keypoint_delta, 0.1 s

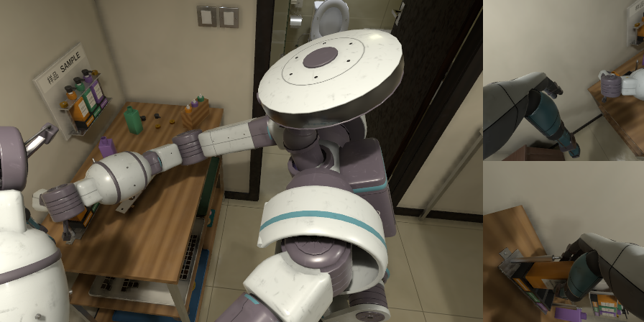R -589 805 617, -2 75 67, -100 -7 6, 45, tips 22 23 153, 34 88 155, 9 88 155. L -404 455 276, 0 100 0, 98 0 -20, 119, tips 22 14 152, 30 -130 154, 6 -130 154. Base. Camera 1761, 1 70 71, 100 -1 0

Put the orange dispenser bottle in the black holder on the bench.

R501520499485499501515501500t501519497i499492499m500490497 L500500500 B500500500
